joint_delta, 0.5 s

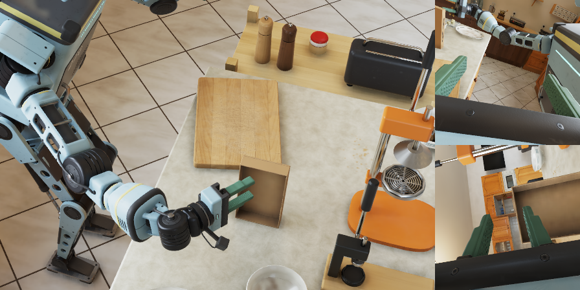R joints 83 34 -2 39 -74 77 14, 709 -414 230, 63 78 1, 2 0 -100, 44. L joints 49 35 11 124 -55 84 -21, 361 202 299, -3 -100 -7, -99 2 14, 110. Torso joints 448. Camera 884 -1481 1566, -16 65 -74, 96 27 4

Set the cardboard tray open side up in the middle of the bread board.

R475486496548497470522500 L500500500499500500500500
